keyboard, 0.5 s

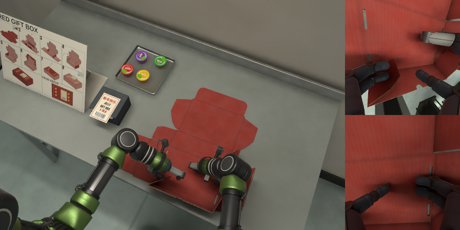R 106 1144 329, 2 100 7, 92 1 -39, 47, tips 0 -33 129, 12 32 131, -12 31 130. L -28 1084 310, 37 91 -16, 84 -40 -36, 49, tips 0 34 129, 12 -32 131, -12 -33 131. Base. Camera 1147, -2 89 45, 100 2 0

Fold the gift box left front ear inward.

R> z9 L> d6 f2 s14 x1
